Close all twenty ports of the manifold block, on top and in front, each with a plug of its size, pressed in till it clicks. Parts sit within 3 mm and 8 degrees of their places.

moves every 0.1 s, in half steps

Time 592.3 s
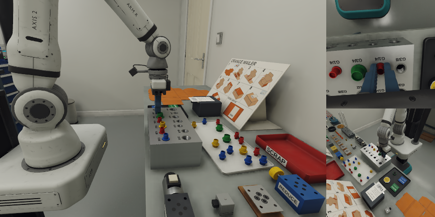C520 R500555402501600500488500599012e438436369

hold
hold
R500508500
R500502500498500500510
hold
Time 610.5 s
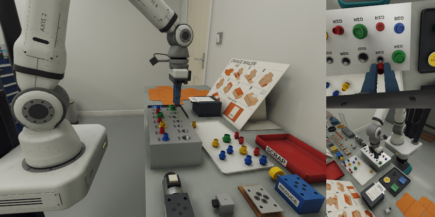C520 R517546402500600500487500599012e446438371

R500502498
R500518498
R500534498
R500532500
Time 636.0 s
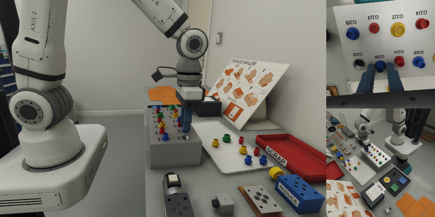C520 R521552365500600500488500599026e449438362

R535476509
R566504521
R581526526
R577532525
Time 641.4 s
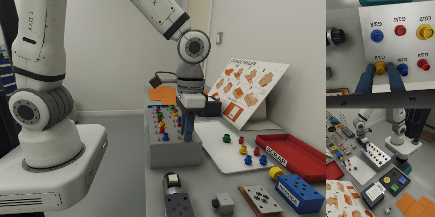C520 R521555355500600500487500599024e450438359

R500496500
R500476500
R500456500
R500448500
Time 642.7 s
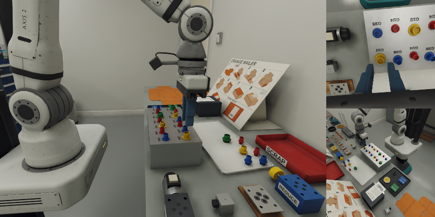C520 R521544356500600500487500599024e443437360

B499500525
B499500533
R500500502 B499501541
B499501548
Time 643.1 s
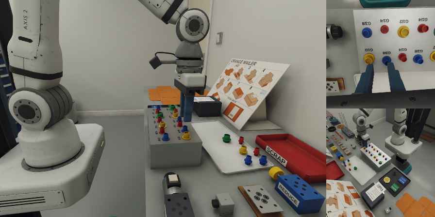C520 R520544363500600500480500598024e442437361

B498501556
R500500502 B498501563
B498502570
B498502577
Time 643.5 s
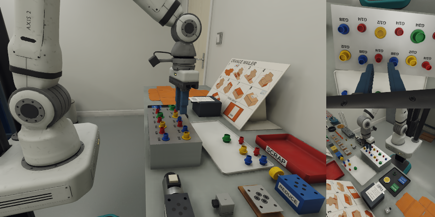C520 R518544377500600500468500595024e441437365

B497502583
B498503589
R500500502 B498504595
R500500502 B497504600
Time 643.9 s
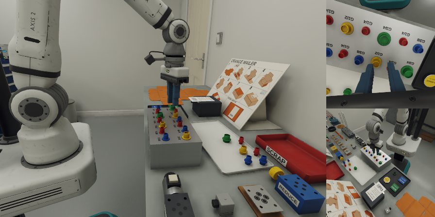C520 R512544397500600500451500587024e439437370

R498500500500498500500 B497505604
B497507608
B497507612
B497508616
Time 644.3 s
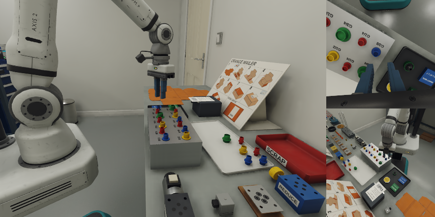C520 R501544415500600500434500575024e434437375

B499511617
B498509620
B499510621
B501514617
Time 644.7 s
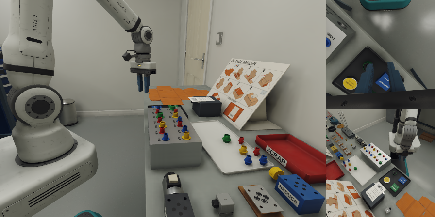C520 R479544441500600500415500552024e428437381

B498510614
B497511615
B499516609
B496512605
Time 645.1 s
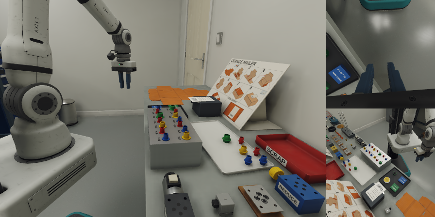C520 R454545457501600499404501528024e420437386

B494512607
B497517602
B495515600
B495515602
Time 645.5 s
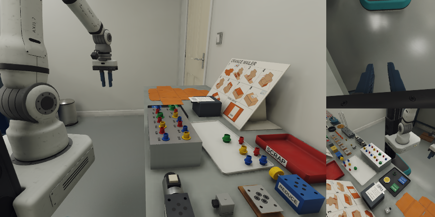C520 R429543463500600501400500502024e413437387

B498520590
B495516581
B494517582
B495520577
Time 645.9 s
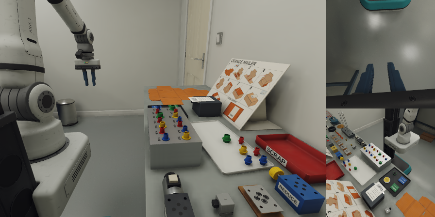C520 R406544467500600500401500483024e406437389

B493519578
B495520577
B497523572
B497521565
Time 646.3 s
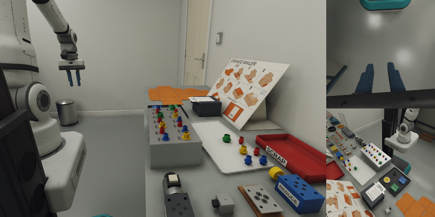C520 R390544465500600500405500469024e401437387

R508498498 B497522560
B498523554
B499523550
R504498499500502500500 B501523545
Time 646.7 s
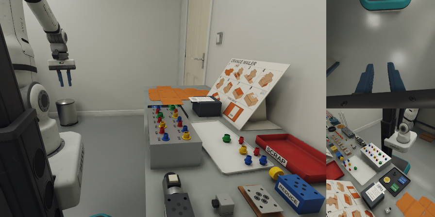C520 R379544461500600500409500458024e398437386

B502524535
B503523527
R504500499
B502524510
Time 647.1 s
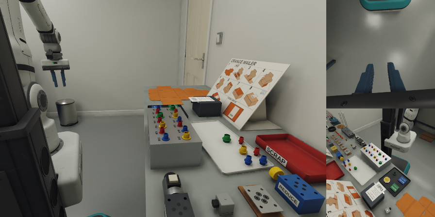C520 R373544460500600500411500454024e396437385

B496524502
B488524499
R502498498 B481523502
B475522501
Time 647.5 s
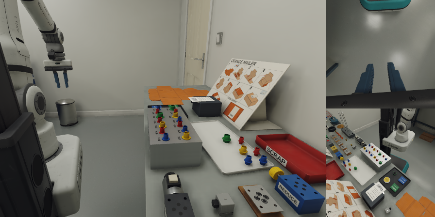C520 R379544455500600500409500458024e399437379

B469521499
B462520497
B457520495
B453519492
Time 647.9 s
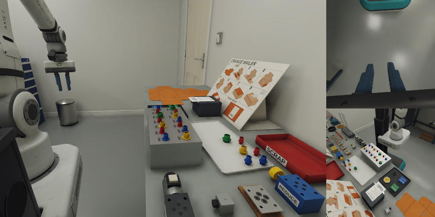C520 R392544438500600500407500462024e407437364

B449518489
B446517487
B444517486
B443516485
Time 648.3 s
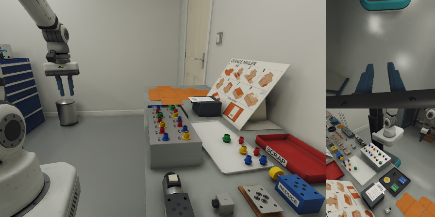C520 R407544415500600500405500469024e417437341

B443515484
B444515484
B446514484
B449514485
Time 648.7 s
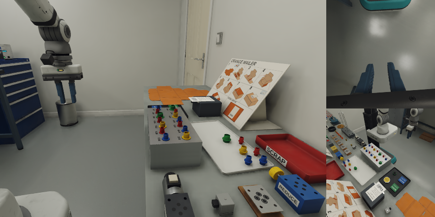C520 R422544391500600500403500476024e426437316

R500500502 B452513487
B456513489
R500500500 B460513491
B465513494
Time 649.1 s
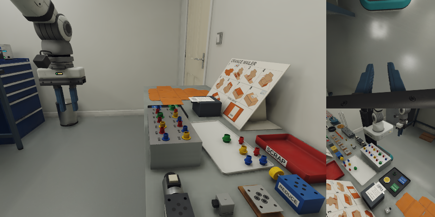C520 R432544373500600500402500482024e432437297

B471512497
B477512500
B483512504
B490512508
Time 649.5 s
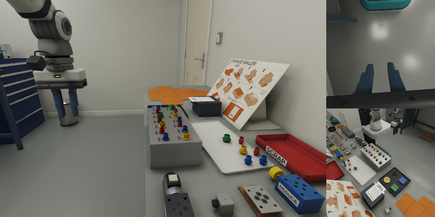C520 R437544363500600500401500484024e435437286

hold
hold
hold
hold
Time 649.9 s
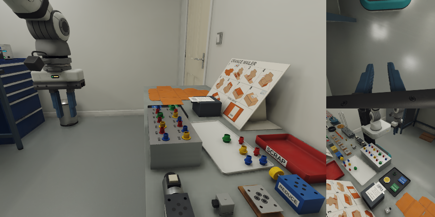C520 R436544363500600500401500483024e434437285

hold
hold
R531500504500508500503 B500500500
R564498505500516500500
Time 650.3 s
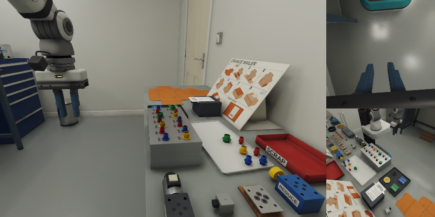C520 R438544364500600500401500486024e435437285

R588498508500524500500
R598498510500532500500
R604500511500536500500
R606502508500536498500
